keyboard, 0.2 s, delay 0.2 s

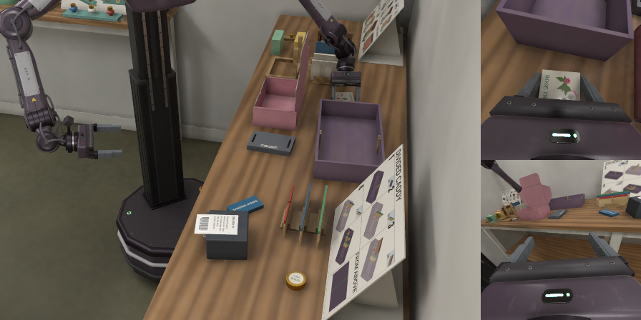R -383 1008 1454, 97 12 21, 20 11 -97, 110. L 401 1105 1846, -3 71 -71, -100 0 3, 78. Base. Camera 1984, 0 60 80, 100 0 0

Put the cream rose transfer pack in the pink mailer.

L> a3 r33 s4 q1 x5
